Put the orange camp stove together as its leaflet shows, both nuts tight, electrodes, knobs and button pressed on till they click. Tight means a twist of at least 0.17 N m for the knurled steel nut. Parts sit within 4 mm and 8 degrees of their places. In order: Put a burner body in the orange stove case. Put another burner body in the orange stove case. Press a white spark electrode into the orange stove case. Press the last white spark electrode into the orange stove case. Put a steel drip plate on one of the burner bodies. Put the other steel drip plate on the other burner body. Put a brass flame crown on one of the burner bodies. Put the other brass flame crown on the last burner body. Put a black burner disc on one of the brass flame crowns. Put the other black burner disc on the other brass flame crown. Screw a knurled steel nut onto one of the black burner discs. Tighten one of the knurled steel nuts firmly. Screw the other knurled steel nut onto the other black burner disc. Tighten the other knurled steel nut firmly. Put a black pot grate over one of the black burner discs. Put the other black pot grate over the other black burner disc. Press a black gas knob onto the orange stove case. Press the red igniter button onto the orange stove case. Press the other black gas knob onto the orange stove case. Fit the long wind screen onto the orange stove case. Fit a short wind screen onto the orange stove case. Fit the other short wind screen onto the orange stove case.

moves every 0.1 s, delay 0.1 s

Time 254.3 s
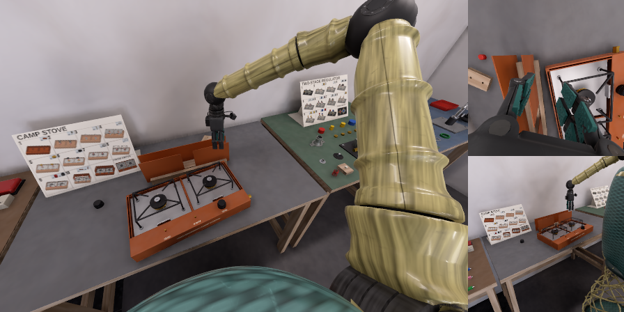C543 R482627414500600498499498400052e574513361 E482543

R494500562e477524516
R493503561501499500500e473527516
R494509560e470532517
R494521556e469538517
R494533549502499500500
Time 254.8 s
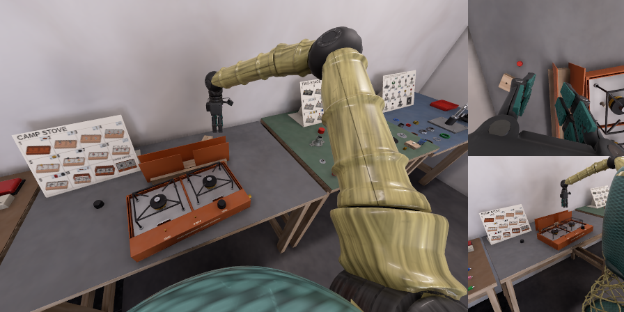C543 R479629451500600498501498400049e557533373 E482543

R495545540
R496551532
R497551521
R498545512e487535507
R498532505
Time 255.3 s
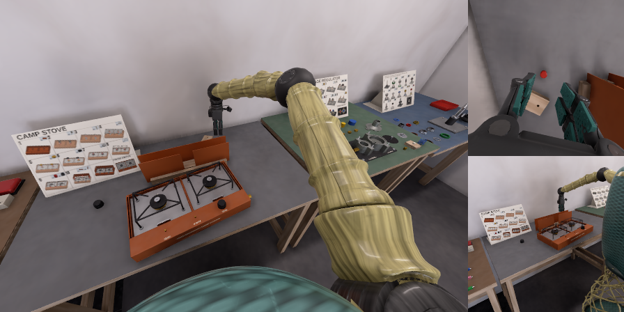C543 R477651468500600498502498400049e545552378 E482543

R499521502
R499510500
R499505499
hold
R500501500
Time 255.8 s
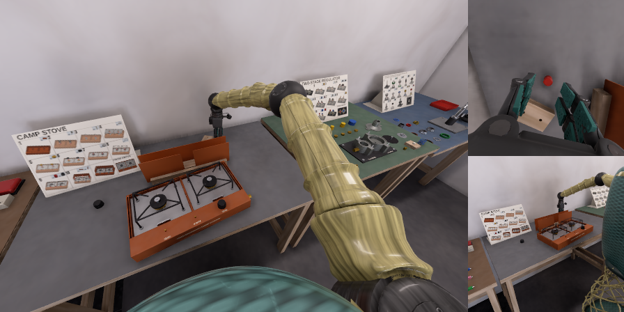C543 R477661470500600500502500400049e543560379 E482543

hold
R500500499
R500500499
R503502499
R505505499500500500492
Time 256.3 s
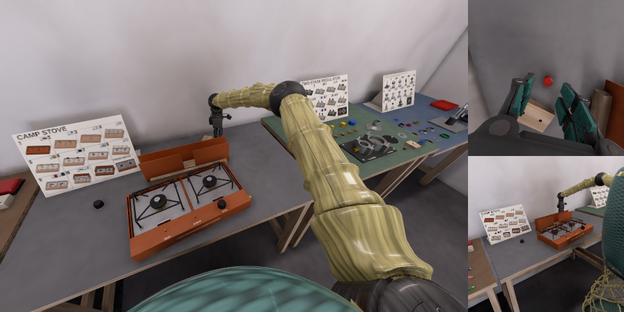C543 R477662470500600500502500400049e543560379 E482543

R506511499
R506516499500500500487
R503515499
R501509500
hold
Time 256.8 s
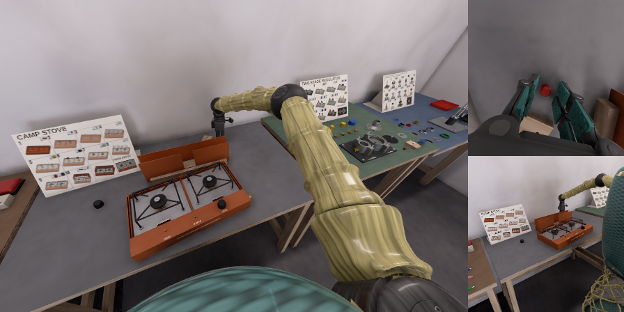C543 R480668469500600500502500400036e544563379 E482543

hold
R499500500500500500472
hold
hold
R500500499
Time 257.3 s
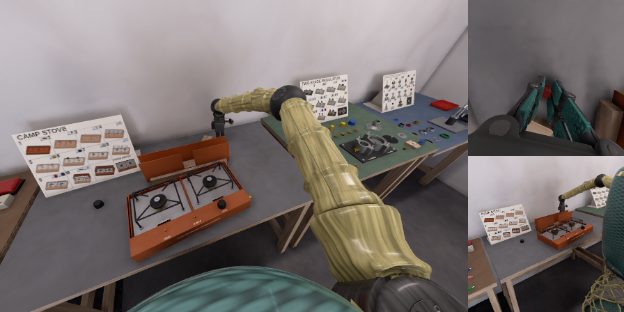C543 R480669469500600500502500400015e544563379 E482543

hold
hold
hold
R500493500
R500484499
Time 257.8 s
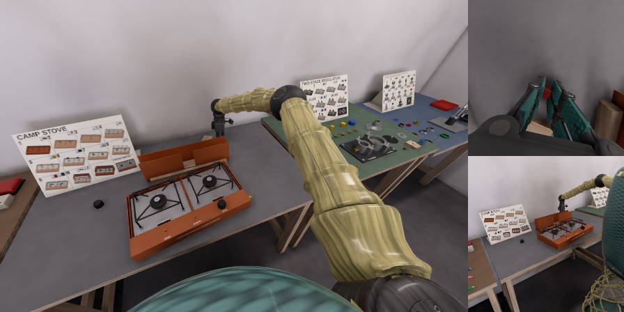C543 R480669469500600500502500400015e544563379 E482543

R499470496
R498458491500499500500e512471496
R497450482e518462493
R497449472e521456490
R496452462499499499500e522455488
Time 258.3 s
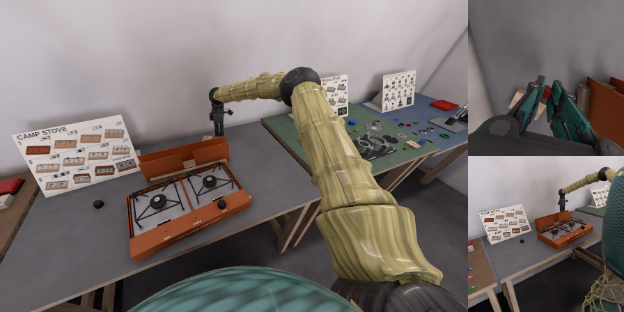C543 R479646462500600501503501400015e552544376 E482543

R495458455499498499500
R494465450499497500500
R493471446
R493478444498498500500e518469485
R493483442498497499500e516473485
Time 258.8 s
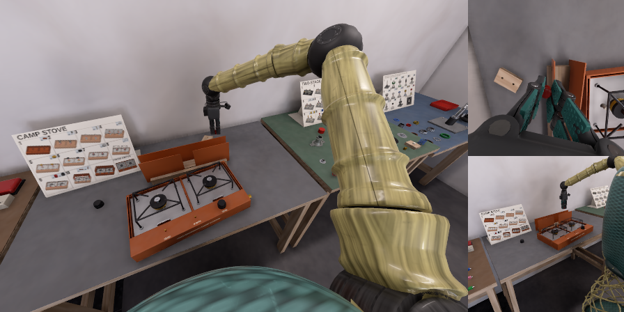C543 R476629438500600501506501400015e562525369 E482543

R493489441499497500500e513474485
R493494439499498500500e510476486
R493498438499498500500e506480488
R492502439499497500500e503482489
R492504439498497500500e499483490
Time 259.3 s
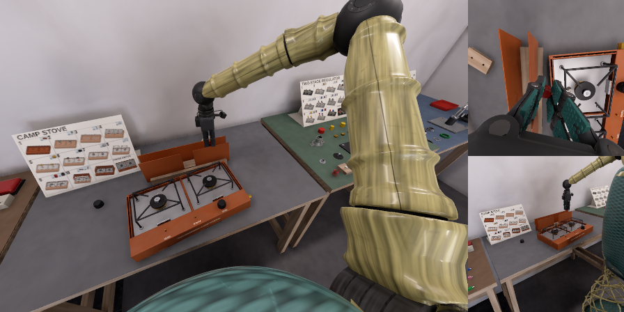C543 R472625405500600501511501401015e568511361 E482543

R492504439498498500500e496484490
R492506438499498500500e493485490
R492508439499497500500e489486491
R492510440499497500500e485487492
R492513440499497500500e481488494
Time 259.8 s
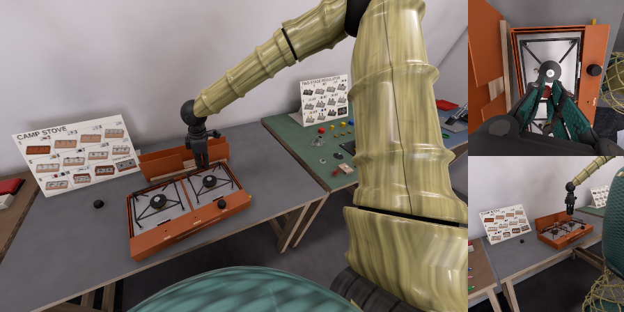C543 R468628372500600500516500401015e565501355 E482543

R493517441e476490494
R493520443499498500500e470491495
R494523447499498500500e466495496
R494525453499498500500e463498498
R496526464500498500500e465502499
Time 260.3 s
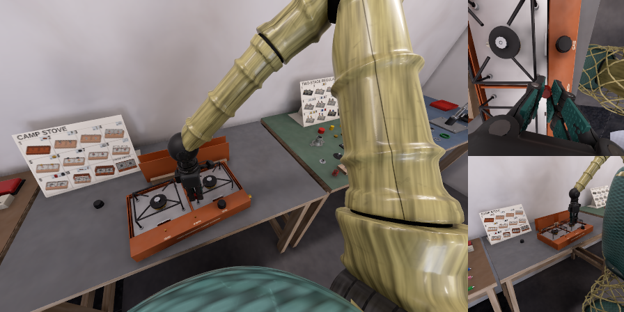C543 R464638341500600500520500402015e550495351 E482543

R497524475
R498519486
R499513494
R500508498
R500505499
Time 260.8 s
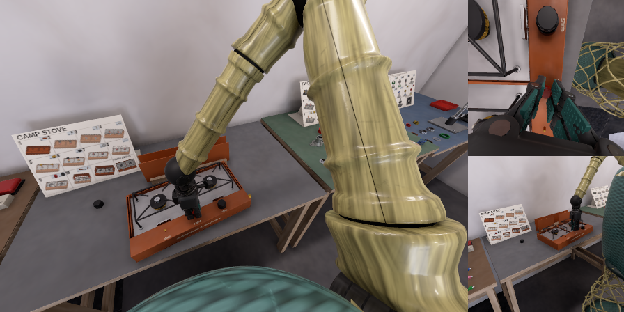C543 R463649332500600500521500402015e535496351 E482543

hold
R500501500
hold
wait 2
R499500500
hold
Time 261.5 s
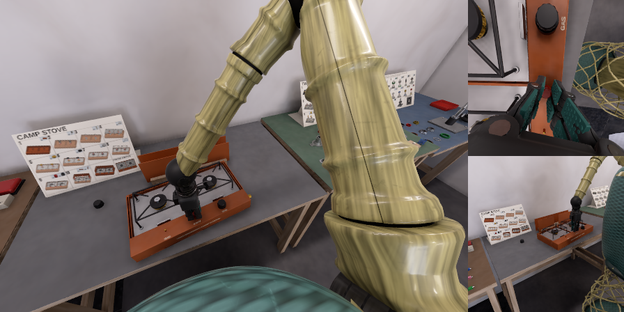C543 R463650332500600500521500402015e534497351 E482543

R499501500499499500500
hold
R500502501500500500500
R500504500
R500505499
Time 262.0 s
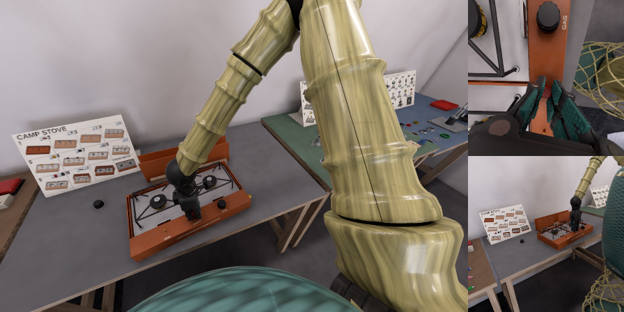C543 R463650332500600499522499402015e534498352 E482543

R500506500
R500506500
R500505500
R500505500e498505503
R500506499
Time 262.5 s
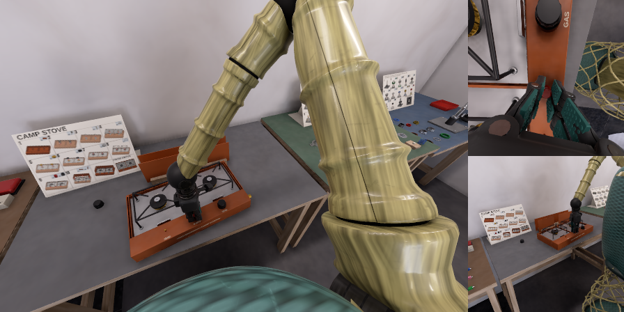C543 R463653332500600499522499402015e532499352 E482543

hold
R500500500
hold
hold
hold
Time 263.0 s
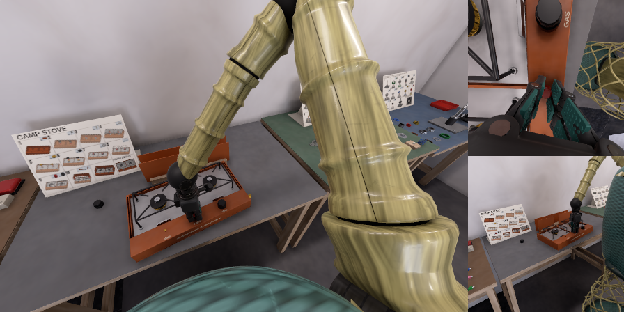C543 R463653332500600500522500402015e532499352 E482543

hold
hold
R499500499500500500515
R499500499500500500513
hold
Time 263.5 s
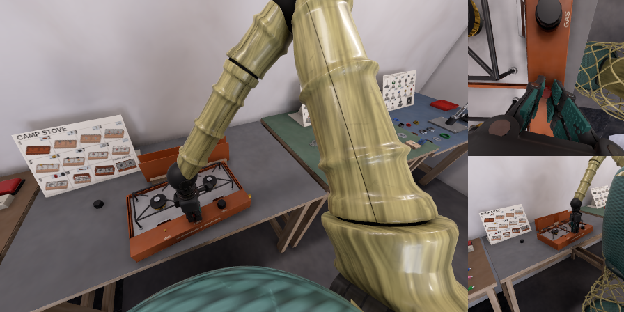C543 R463653332500600500522500402021e531499352 E482543

R500500500
hold
hold
hold
R499492501
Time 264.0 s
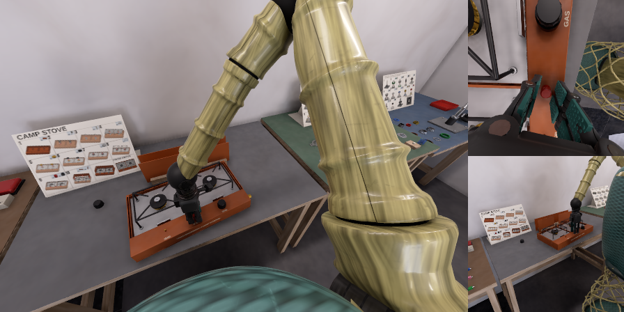C543 R463653332500600500522500402028e532499352 E482543

R498483502
R496471503
R495464504e526489495
R496468504
R497478503
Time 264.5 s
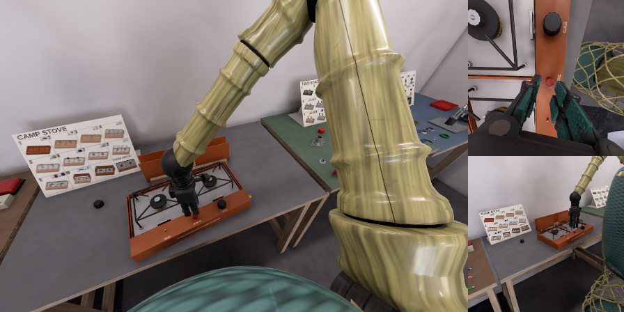C543 R461640334499600500522500402028e540494350 E482543

R498488501
R498495500
hold
hold
hold
R500499500 B500500505
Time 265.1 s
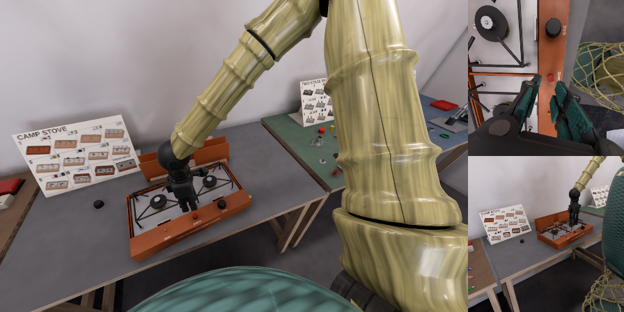C543 R460636334500600500522500402028e544492349 E482543

B500500519
B500500536
R498501499 B500500548
B500500549
R499500499 B500500541
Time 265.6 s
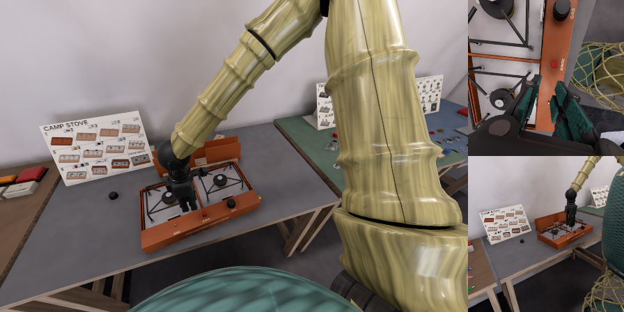C543 R460636334500600500522500402028e544492348 E482543

B500500525
R501499500
R502499501
hold
hold
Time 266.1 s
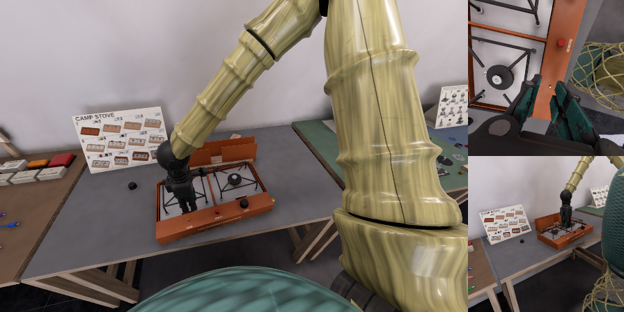C543 R460635334500600500522500402028e544492348 E482543

hold
R494500503
R486500507500500500504
R474501513
R463503519500500500510
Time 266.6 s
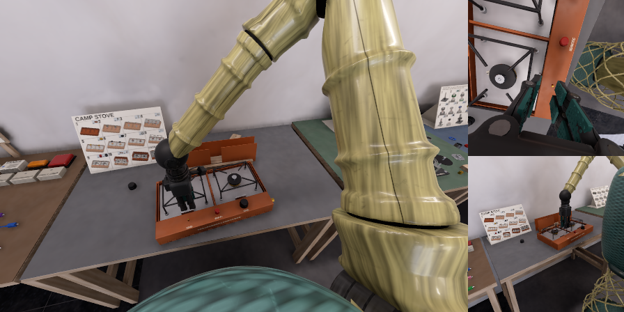C543 R456635336500600500522500402032e540494350 E482543

R454504524500501500500e471520511
R448503527500501500507e468523512
R446503528e466523510
R446503528501501501506e465524508
R446503527
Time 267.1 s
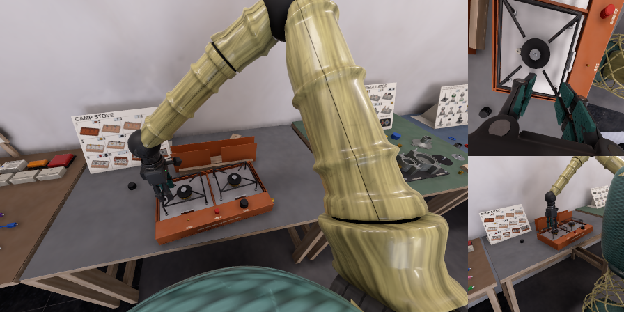C543 R433637349500600499521499402046e526504355 E482543

R445503527
R445505527
R446508528500501500500e462533504
R447512528e462537503
R448516528501500501504e460537499
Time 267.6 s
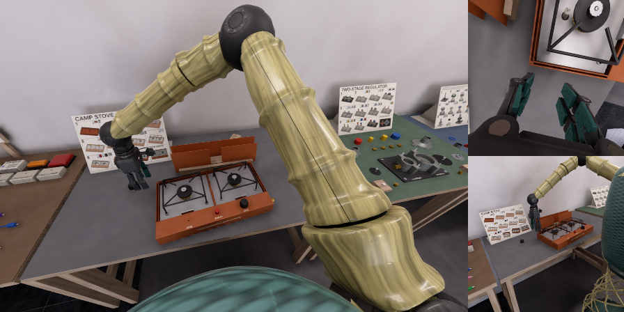C543 R403640364501600499520499402053e505519358 E482543

R450521526e459540497
R453525524501501501500e460543495
R461529520501501501497e465541494
R472529515e473536495
R484523508
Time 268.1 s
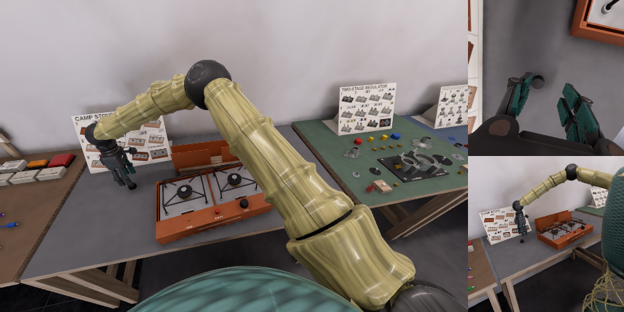C543 R378652378501600498519498402056e484543356 E482543

R493517504
R498509501
R500504500
hold
hold
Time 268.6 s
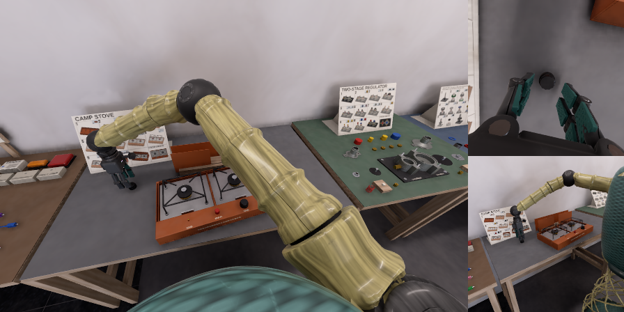C543 R373660380500600499519499402054e479551355 E482543

hold
R503504501
R506508501501501500500
R505515501
R503518501
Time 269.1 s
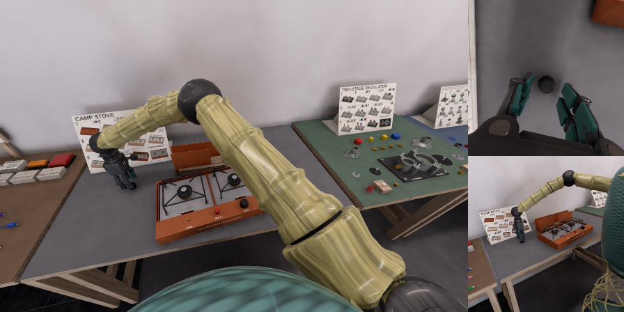C543 R374663381500600500518500402054e479551355 E482543

R502517500
R501511500
R500505500
hold
hold
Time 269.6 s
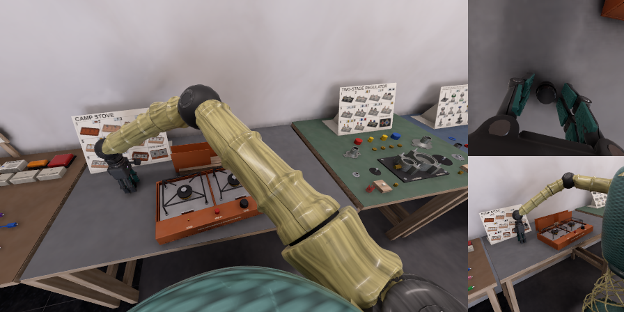C543 R375669381500600500518500402054e478554356 E482543

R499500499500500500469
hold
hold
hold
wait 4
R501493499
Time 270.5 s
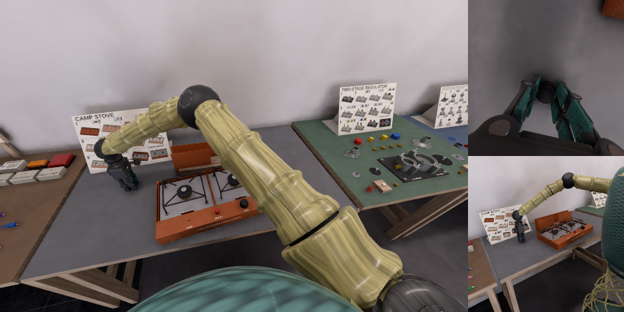C543 R375669381500600500518500402031e478554356 E482543

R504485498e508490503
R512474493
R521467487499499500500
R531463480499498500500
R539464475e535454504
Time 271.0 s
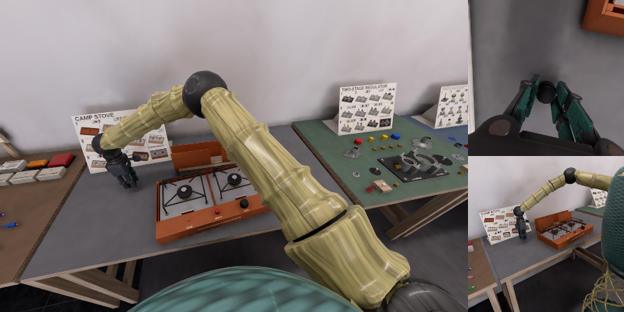C543 R380659377499600501519501402031e484544357 E482543

R543468473499499499500e538456503
R546472471499498499500e538459501
R548475470499498499500e538462499
R549478469499498499500e538464497
R550482469499498499500e538466495
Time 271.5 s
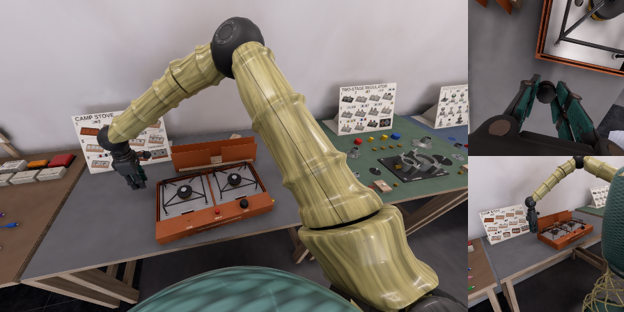C543 R403642363499600501522501402031e505519357 E482543

R551485469e537469494
R551489468499498499500e536473493
R552493468e534475492
R552499467499498499500e531479492
R550504468499498499500e526482493
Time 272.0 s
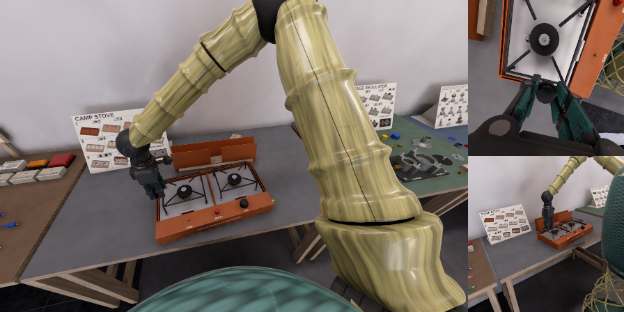C543 R431635345499600501525501403031e525502353 E482543

R547512470499498499500e518487494
R542519474499498499500e510492496
R531523481e499499498
R519523487e492503500
R509520493e489505502
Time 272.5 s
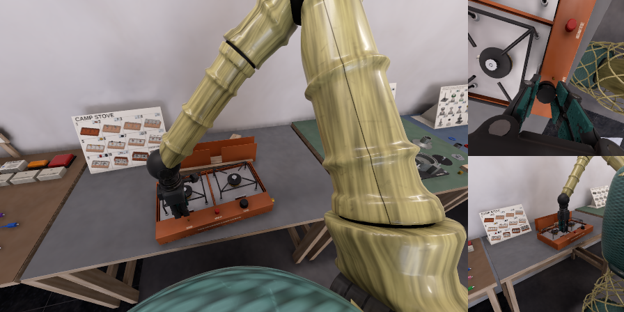C543 R454642331499600500529500404031e533495350 E482543

R504514497e491505502
R502508499
R501504500
R499502500
hold
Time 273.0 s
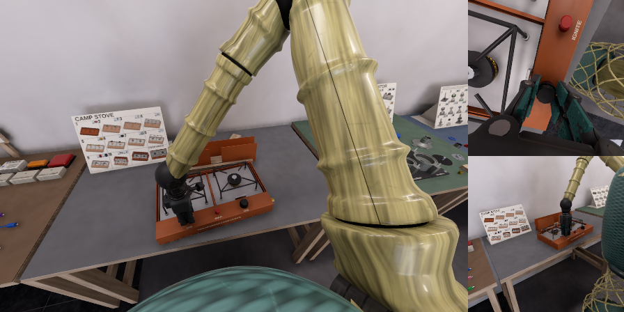C543 R457649329500600500529500404031e529497351 E482543

hold
hold
R500500500500499500500
R501500500
R501501500
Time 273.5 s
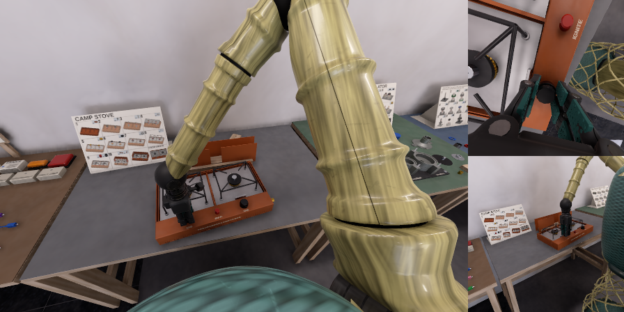C543 R456649329500600500529500404031e528498351 E482543

hold
R500501500
R500503500
R500505500
R500506500
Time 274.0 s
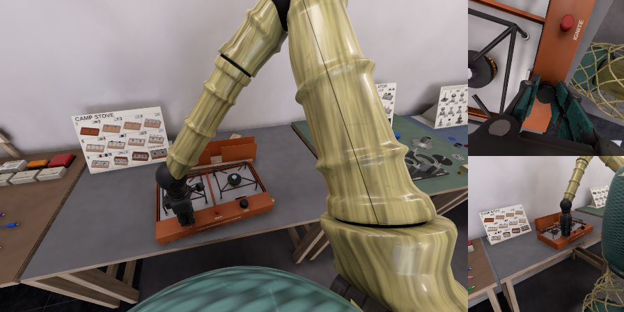C543 R457650329500600500529500404031e528498351 E482543

R500506500
R500505499
R500505500
R500506500
R500506499
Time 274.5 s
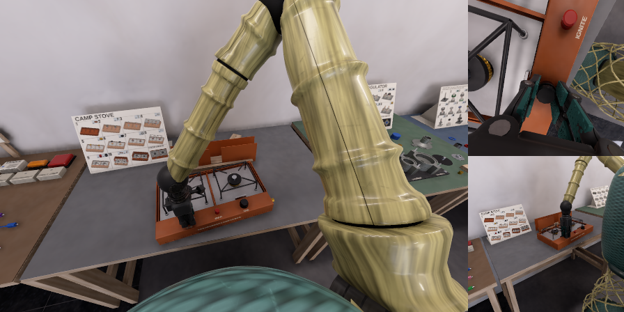C543 R457654329500600500529500404031e525499351 E482543

R500506500
R500500500
hold
hold
hold
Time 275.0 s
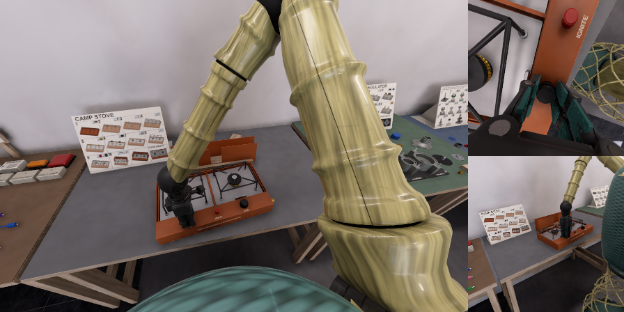C543 R457654329500600500529500404031e525499351 E482543

hold
hold
R500500500500500500514
R500500500500500500513
hold
hold
